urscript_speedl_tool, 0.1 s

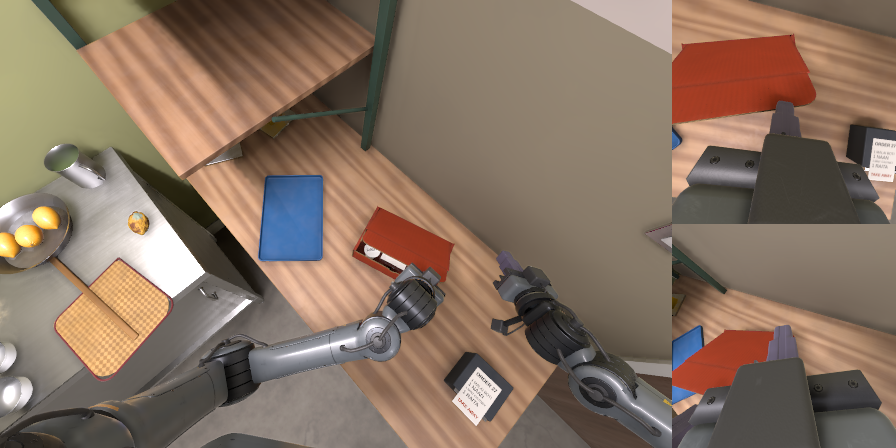R 392 644 164, 8 58 81, 96 19 -23, 0. L 218 695 130, 40 83 38, 69 0 -73, 0. Base. Camera 929, 0 93 36, 100 0 0

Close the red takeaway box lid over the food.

speedl(in_tool([0.027, 0.009, 0.213, 0.23, -0.43, -0.03]), a=5) # right
rq_move(255) # right
speedl(in_tool([0.000, 0.000, 0.000, 0.00, 0.00, 0.00]), a=5) # left
rq_move(255) # left
set_base([0.000, 0.000, 0.00])
